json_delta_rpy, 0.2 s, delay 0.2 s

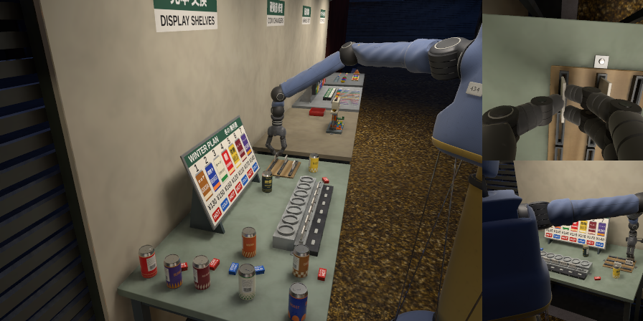R 434 -976 66, 1 -1 -100, -76 65 -1, 0, tips 0 -10 174, 15 11 176, -15 11 176. Base. Camera 1284 725 797, -32 -87 -38, -94 35 -1

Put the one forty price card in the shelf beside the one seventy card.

{"arm": {"position": {"x": -4.0, "y": 46.8, "z": 18.7}, "rotation": {"roll": 0.4, "pitch": 0.2, "yaw": 0.0}}}
